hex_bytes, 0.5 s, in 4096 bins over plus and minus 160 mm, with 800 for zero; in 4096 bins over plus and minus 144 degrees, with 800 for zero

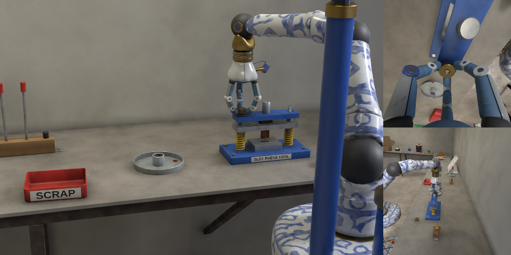R 152 500 1680, 0 100 0, 7 0 -100, 28, tips 0 -22 146, 19 11 146, -20 12 146. Base. Camera 657, 0 32 95, 100 0 0

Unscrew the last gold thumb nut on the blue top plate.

8008008008008008ECB2F80078480D88084B81578A842813800800800
